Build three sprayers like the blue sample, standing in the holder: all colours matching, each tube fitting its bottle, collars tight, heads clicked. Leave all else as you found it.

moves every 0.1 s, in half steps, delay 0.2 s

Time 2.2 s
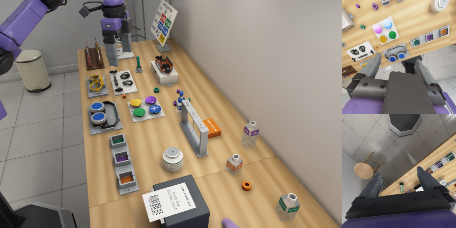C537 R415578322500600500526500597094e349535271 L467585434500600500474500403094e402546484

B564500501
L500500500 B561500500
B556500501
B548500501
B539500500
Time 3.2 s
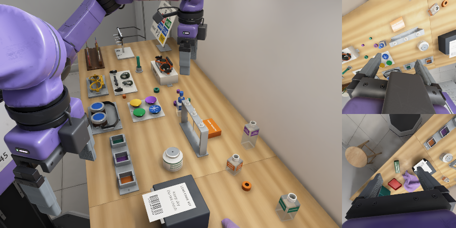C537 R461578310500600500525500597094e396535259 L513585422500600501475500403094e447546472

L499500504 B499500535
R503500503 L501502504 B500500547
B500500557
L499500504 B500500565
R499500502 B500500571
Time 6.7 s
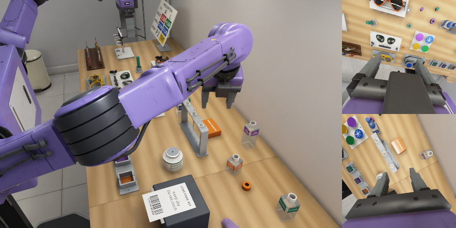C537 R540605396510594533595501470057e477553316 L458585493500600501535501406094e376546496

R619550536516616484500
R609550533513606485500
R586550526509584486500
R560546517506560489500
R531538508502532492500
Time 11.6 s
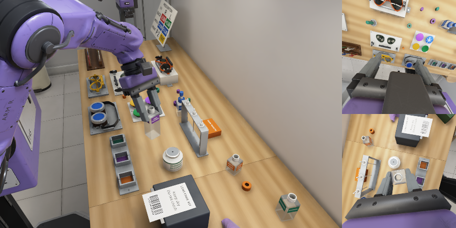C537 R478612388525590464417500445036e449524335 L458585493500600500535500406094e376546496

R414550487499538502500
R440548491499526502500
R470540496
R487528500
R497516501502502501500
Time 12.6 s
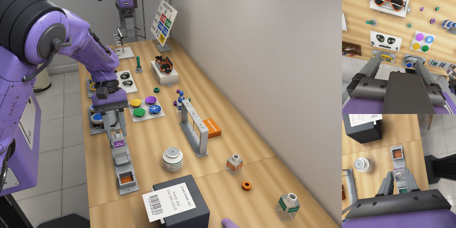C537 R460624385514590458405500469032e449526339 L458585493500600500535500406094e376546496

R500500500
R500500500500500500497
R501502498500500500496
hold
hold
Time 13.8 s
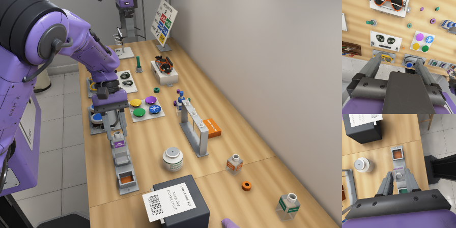C537 R460624385514590458405500469034e449526339 L458585493500600500535500406094e376546496

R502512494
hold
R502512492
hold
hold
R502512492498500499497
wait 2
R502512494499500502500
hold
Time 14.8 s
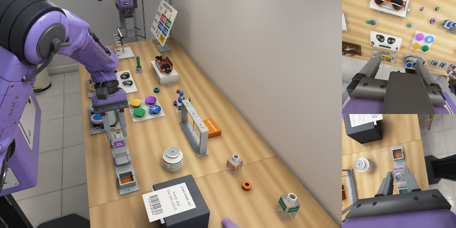C537 R460624385514590458405501469034e449526340 L458585493500600500535500406094e376546496

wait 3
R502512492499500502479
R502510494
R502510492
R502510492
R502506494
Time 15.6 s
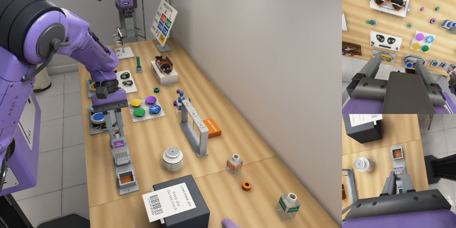C537 R460624386514590459405500469019e449526339 L458585493500600500535500406094e376546496

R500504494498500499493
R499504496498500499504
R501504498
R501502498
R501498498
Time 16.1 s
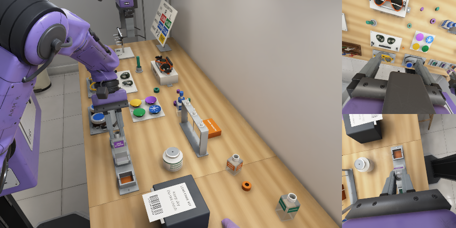C537 R460624385514590459405500469019e449526339 L458585493500600500535500406094e376546496

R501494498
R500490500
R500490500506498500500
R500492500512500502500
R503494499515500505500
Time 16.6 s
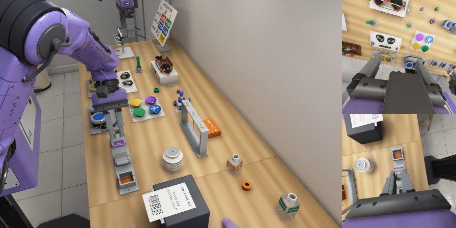C537 R460622385514590459405500469019e449526338 L458585493500600500535500406094e376546496

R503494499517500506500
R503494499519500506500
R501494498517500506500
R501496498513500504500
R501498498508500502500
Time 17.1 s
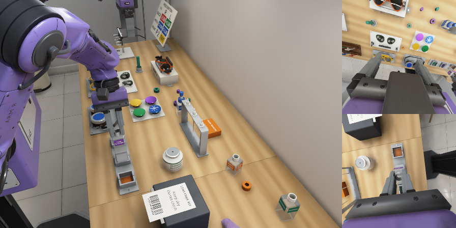C537 R461621385510595470405501469019e452525329 L458585493500600500535500406094e376546496

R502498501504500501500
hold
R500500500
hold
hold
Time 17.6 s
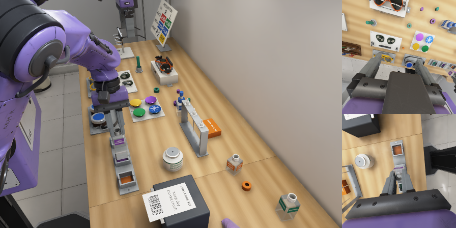C537 R461621385509596475405501469019e453525326 L458585493500600500535500406094e376546496

hold
R499504502504498501500
R499508502505498504500
R497512501505498504500
R498514499505498504500
R500514500
R500512500
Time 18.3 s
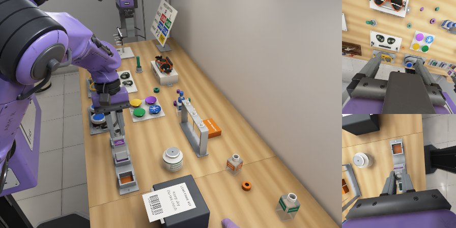C537 R461623385507597478406500467019e454526325 L458585493500600500535500406094e376546496

R500510500
R500510500
R500512500500500500500
hold
R501510496
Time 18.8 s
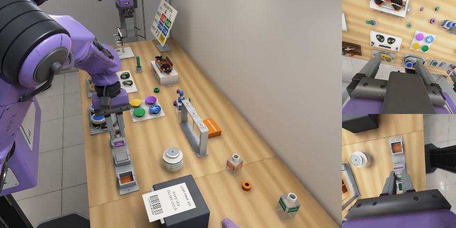C537 R461624386507597479406500467019e455527325 L458585493500600500535500406094e376546496

hold
hold
R501506496
R501502496
R501494496
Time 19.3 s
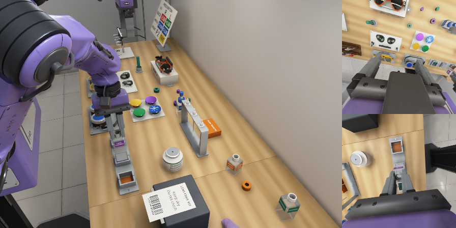C537 R460624386507598479406500467019e455527325 L458585493500600500535500406094e376546496

R501488496
R500484500
R498486499
R500492500
hold
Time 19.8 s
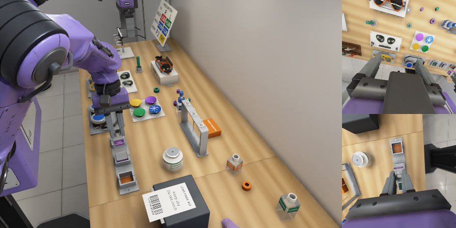C537 R461621385507598479406500467019e454526324 L458585493500600500535500406094e376546496

hold
hold
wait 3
R501502503497500501500
R503502505494500504500
R503504509489500507500
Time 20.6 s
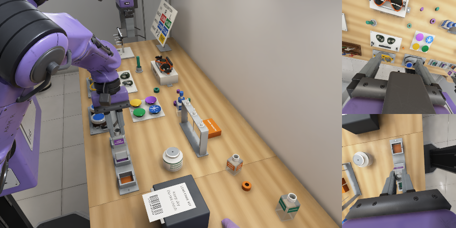C537 R461621386507597478406499467019e454526324 L458585493500600500535500406094e376546496

R505506512486500510500
R505506512486500510500
R503506509489500507500
R503506505
R501506503
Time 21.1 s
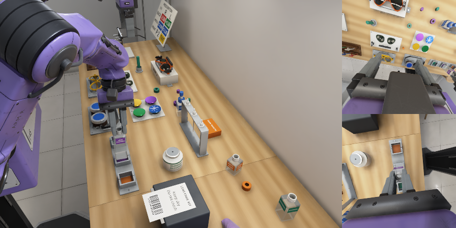C537 R462622388501595469406490467019e456529332 L458585493500600500535500406094e376546496

R501506503
R501504503
R503504505
hold
R500506500504500499500
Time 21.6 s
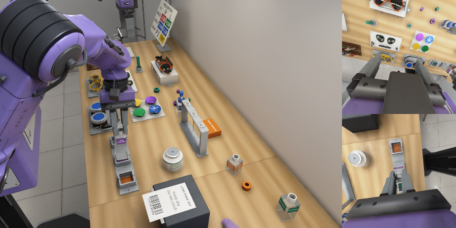C537 R462624389500595469406490468019e456529333 L458585493500600500535500406094e376546496

R497508495509500497500
R495508490515500494500
R492504485518500491500
R492502485515500492500
R494500487513500494500
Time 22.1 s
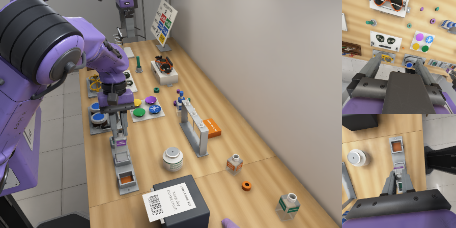C537 R461625387504597476406495467019e456529328 L458585493500600500535500406094e376546496

hold
R499500497
hold
hold
R498508499 L507500492500502500500
R498514499 L518500478500504500460
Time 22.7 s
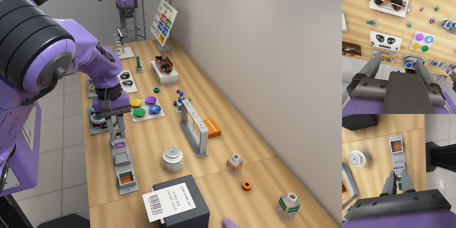C537 R461625386506598482406500467019e456528324 L458585493500600500535500406094e376546496

R501518498 L538508455500508500460
R501516498 L557518434500510500460
L571528418500514500470e572488473
R500504500500500500534e496496505 L580532408500516500500e581492470
L583536405500518500500e588496463
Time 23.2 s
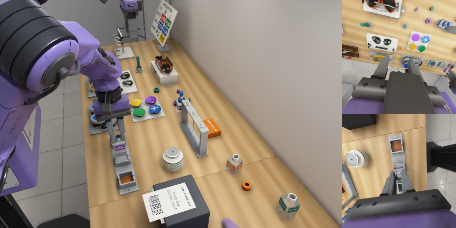C537 R460628386507598481406500467019e457529325 L466587484500600501530501405038e385543492

R502500501 L584538403501518498500e588498457
R503488499 L584538403499518497500e588506451
R509476499502498501500 L584536403499516497500e589512445
R528462497502496501500 L584536403498516499500e589516439
R552458494504494501504 L584538403498516499500e589522432
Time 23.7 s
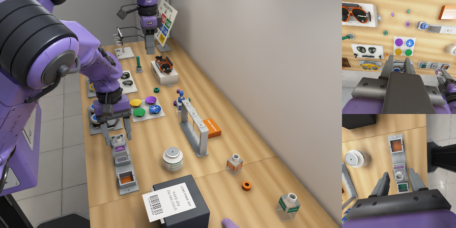C537 R461627386507598481406500467053e456528325 L485595462499600501516501401031e406543481

R583466491504490501500 L584538403499518497500e587528425
R604482490505488504500 L584538403501518498500e583538418
R617494490507486504500 L583538407501518498500
R622500487508486502500 L576540413501516498500
R624504488508484502500 L560542431499512497500
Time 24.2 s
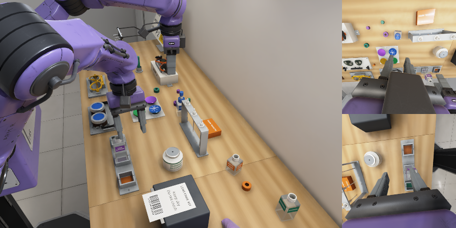C537 R477620384506599485408499460057e459530318 L504604440499600500503500400031e426550463

R624504488506484502500 L541542452499508497500
R623504490506484502500 L523536476
R621504491508486502500 L509526492
R621508491508486502500 L502514501
R621512489508486502500
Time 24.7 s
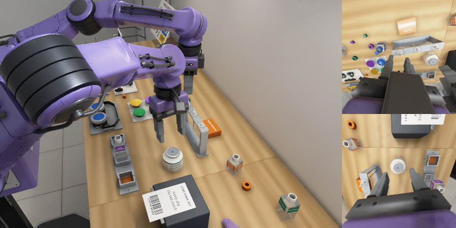C537 R508621381504600492414499448057e467538317 L515614428500600500495500400031e434558452

R622518487506484502500
R621522489506484502500
R614526491506486502500
R606528492506488502500
R582534495506490502500
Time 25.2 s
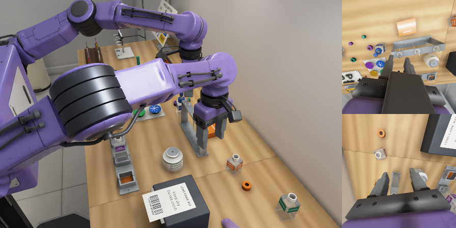C537 R533624378501600497420499439057e476552324 L515614428500600500495500400031e434558452

R556536497504492501500
R527532500
R510524501
R501514503
hold
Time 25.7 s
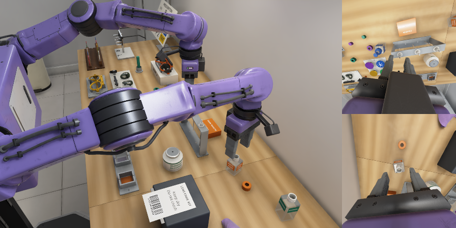C537 R548632377499600499424499434057e480564331 L515614428500600500495500400031e434558452

hold
hold
hold
R498508499
R498518499501502498500
R498536499
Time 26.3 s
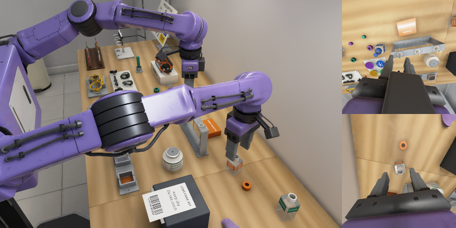C537 R548633377500600500424499435057e480564330 L515614428500600500495500400031e434558452

R499548497
R499552497502502501500
R498546499
R500532500
R499520502500500500475
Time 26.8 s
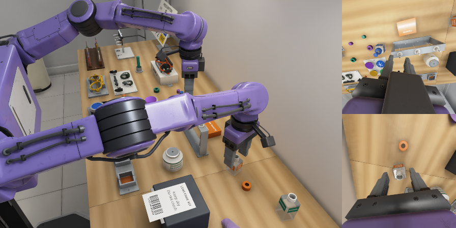C537 R548642377500600500424500436057e481568329 L515614428500600500495500400031e434558452

R500508500
hold
hold
hold
hold
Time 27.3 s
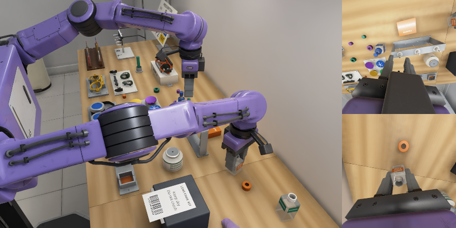C537 R548646377500600500423500436036e482569329 L515614428500600500495500400031e434558452

hold
R500494500
R498484499
R490464499500496500500
R475446498500490500500e488450479
R449428494500480500500
R428420489500470500500
R408420487499462502500
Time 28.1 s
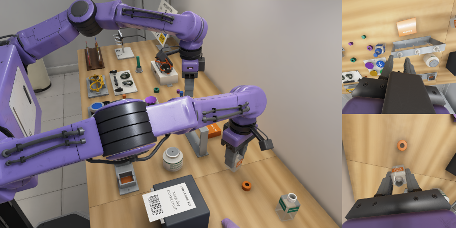C537 R545639377500600501426501433036e480561325 L515614428500600500495500400031e434558452

R397428486499456502500
R387446484499452502500
R381464484497450501500
R373482482497448501500
R371492481499446502500
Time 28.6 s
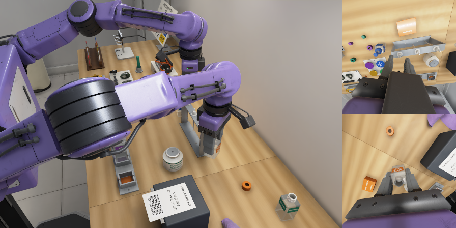C537 R523623374501600501451501413036e471545309 L515614428500600500495500400031e434558452

R369500483499444502500e462476441
R369506483499444502500
R371516483499446502500
R375526483499448504500
R381538484499450502500
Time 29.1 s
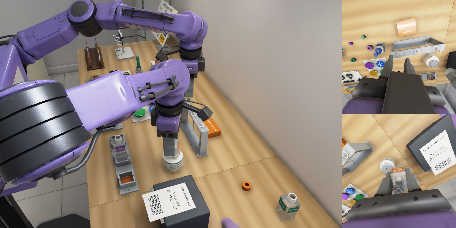C537 R491623369501600501496501400036e463540295 L515614428500600500495500400031e434558452

R391546486499454502500
R413550489499462502500
R440548491499474502500
R468538496
R488528498
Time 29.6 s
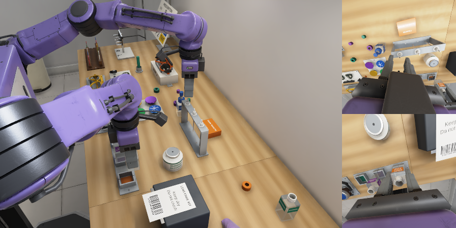C537 R470631366500600500528500404036e462541291 L514614428500600500495500400031e434558452

hold
R500506500
hold
hold
hold
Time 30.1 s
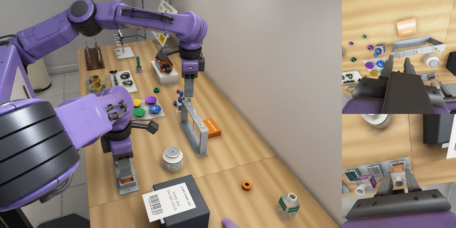C537 R467636366500600500531500405036e463542292 L515614428500600500495500400031e434558452

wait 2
R500504500500498500500
R500508500
R499514502
R499516502
R500516500
R500514500
R498510499
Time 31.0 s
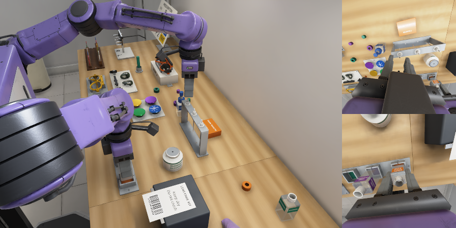C537 R467639366500600500532500405036e465543293 L515614428500600500495500400031e434558452

R498508499
R500508500
hold
hold
R502502501
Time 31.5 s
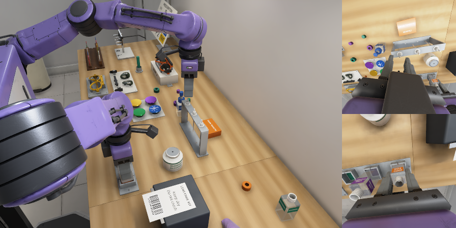C537 R467640366500600500532500405036e465543294 L514614428500600500495500400031e434558452

R502498501
R502490501
R502484501
R500482500
R500486500
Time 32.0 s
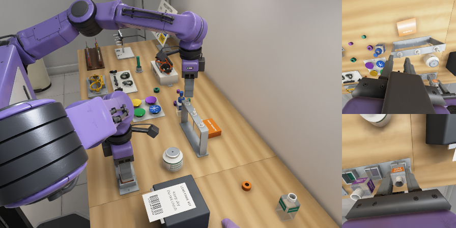C537 R467639366500600500532500405036e464543293 L515614428500600500495500400031e434558452

R500492500
hold
hold
hold
hold
hold
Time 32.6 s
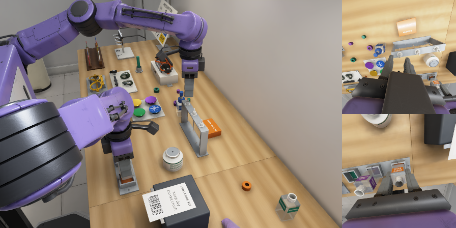C537 R467637366500600500532500405036e464542292 L515614428500600500495500400031e434558452

hold
R500502500495500503500
R498502499489500507500
R497504501484500512500 L500500500
R497506501480502517500
R499506502482502515500
R499506502486500512500
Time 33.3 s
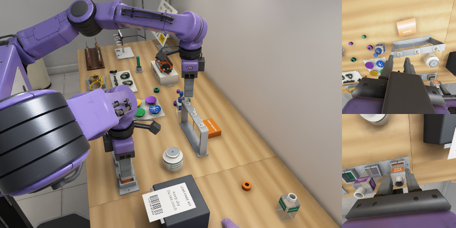C537 R467638366493599491531494405036e466542298 L515614428500600500495500400031e434558452

R498506499
R498506499497500503500
R499504502
R503504505
R503504505
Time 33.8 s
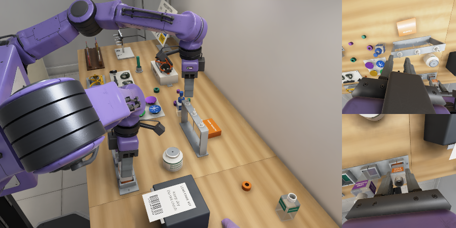C537 R467639366487598485532489406036e468542303 L515614428500600500495500400031e434558452

R503504505
R499506502503500497500
R500506500508500496500
R499508497515500492500e490500472
R497506497518500491500
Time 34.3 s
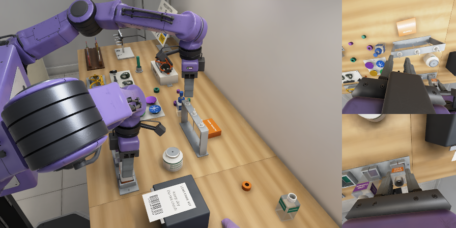C537 R467641367489599487531491405036e468543303 L515614428500600500495500400031e434558452

R497504497518500491500
R497500497513500494500
hold
hold
hold
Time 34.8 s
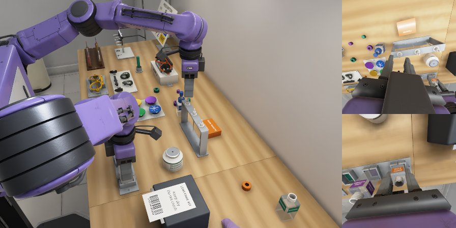C537 R466641366494600498531499405036e466543296 L515614428500600500495500400031e434558452

R500508500
R501516498
R501518498
R500516500
hold
R500504500500500500517
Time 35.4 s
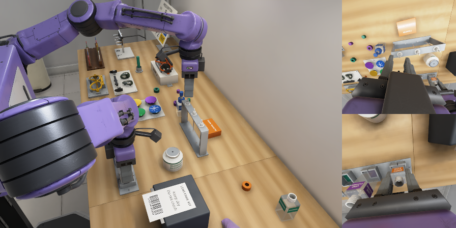C537 R467644366494600497531499405036e467544297 L515614428500600500495500400031e434558452

hold
hold
hold
R498498499
R497486501
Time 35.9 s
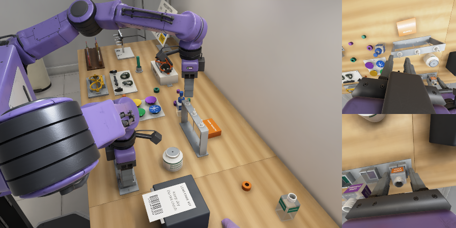C537 R467645366494600497531499405053e467544297 L515614428500600500495500400031e434558452

R500472500
R509450499
R523436495501500498504
R550434489501502496500
R578446481502502494500
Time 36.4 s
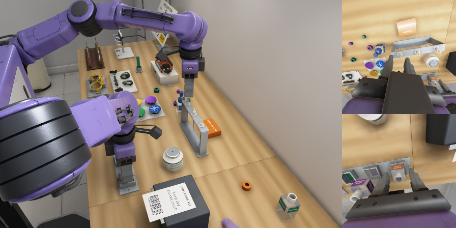C537 R469635365495600498531499405057e464542293 L515614428500600500495500400031e434558452

R605462475502504492500
R619474471502504492500
R626482469503504490500
R628488468501504490500
R628490468501506490500
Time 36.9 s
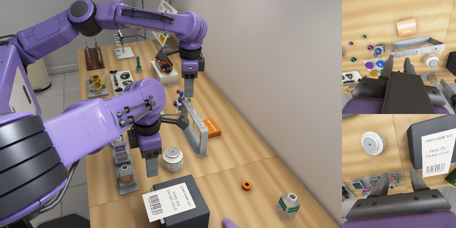C537 R491628360500600500529500404057e462543287 L515614428500600500495500400031e434558452

R630492469501504490500
R630492469502504488500
R630492469502504488500
R629490471502506488500
R629490471502504488500
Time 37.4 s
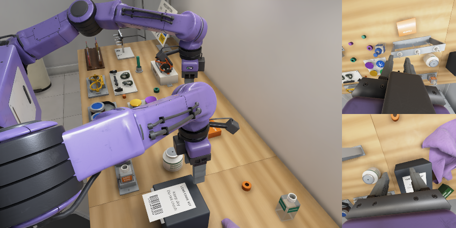C537 R521625353507600502525500403057e466547290 L515614428500600500495500400031e434558452

R629492471502504488500
R629492471502504488500
R629492471502504488500
R628492470502504488500
R623494471502504488500
